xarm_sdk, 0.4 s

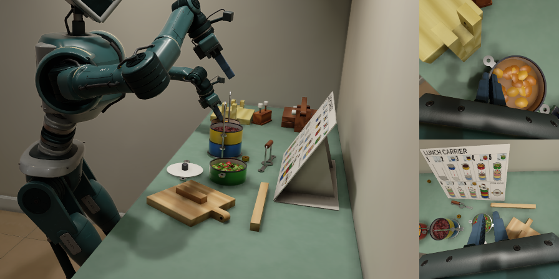R 477 -182 356, 60 0 -80, 1 -100 0, 16. L 507 397 59, 48 16 -86, 30 -95 -1, 4. Base. Camera 348 -1437 590, 6 94 -32, 100 -5 4
right.set_servo_cartesian([476.6, -181.7, 355.8, -179.9, -36.5, 0.3])
right.set_gripper_position(125)
left.set_servo_cartesian([507.5, 397.2, 59.4, -179.6, -30.4, 17.4])
left.set_gripper_position(32)
base.move(0.0, 0.0, 0.0)

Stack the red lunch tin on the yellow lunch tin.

right.set_servo_cartesian([475.9, -182.1, 356.2, -179.9, -36.6, 0.2])
left.set_servo_cartesian([473.7, 378.9, 134.2, -180.1, -30.9, 17.7])
left.set_gripper_position(0)
base.move(-0.1, 0.1, 0.0)
